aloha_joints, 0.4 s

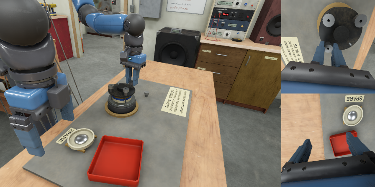R joints 35 16 100 0 -115 -35, 438 -465 1029, 0 0 -100, 0 100 0, 94. L joints -35 33 64 0 -98 106, 530 -100 988, 0 0 -100, -95 33 0, 22. Torso joints 825. Base. Camera 655 -673 1287, -12 84 -52, 98 18 7
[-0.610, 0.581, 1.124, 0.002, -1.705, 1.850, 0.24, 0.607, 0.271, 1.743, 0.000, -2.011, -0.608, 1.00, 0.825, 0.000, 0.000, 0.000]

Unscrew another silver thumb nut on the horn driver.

[-0.609, 0.579, 1.130, 0.002, -1.709, 2.368, 0.40, 0.607, 0.271, 1.743, 0.000, -2.011, -0.608, 1.00, 0.825, 0.000, 0.000, 0.000]
